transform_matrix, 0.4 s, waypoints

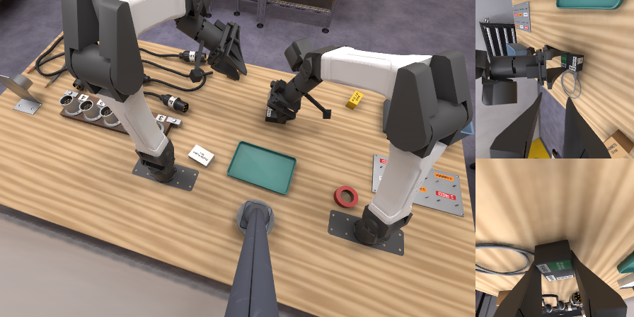R 359 2 22, -5 46 -89, -99 -10 0, 45. L 346 149 170, 12 -81 -58, 14 59 -79, 36. Camera -102 18 623, 40 12 -91, 29 -96 0
right matrix: 0.090 -0.995 -0.046 0.359 -0.885 -0.101 0.455 0.002 -0.457 0.000 -0.889 0.022; gripper: 0.045
left matrix: -0.983 0.143 0.117 0.346 -0.010 0.590 -0.807 0.149 -0.185 -0.794 -0.579 0.170; gripper: 0.036

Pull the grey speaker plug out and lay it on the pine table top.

right matrix: 0.090 -0.995 -0.042 0.353 -0.861 -0.099 0.499 0.002 -0.501 -0.009 -0.865 0.045; gripper: 0.035
left matrix: -0.983 0.142 0.116 0.346 -0.010 0.591 -0.806 0.149 -0.183 -0.794 -0.580 0.170
